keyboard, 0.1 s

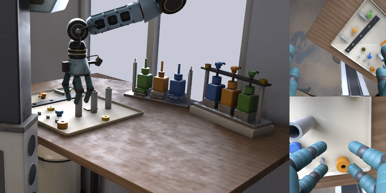R -197 385 1278, 1 100 0, 64 -1 -76, 28, tips 19 -22 131, 19 22 131, -19 22 131, -19 -22 131. L -472 25 1593, 0 100 0, 100 0 -9, 112, tips 19 66 131, 19 -66 131, -19 -66 131, -19 66 131. Base. Camera 478, 2 28 96, 100 -6 0

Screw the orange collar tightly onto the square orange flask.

R> a7 f4 s10 q1
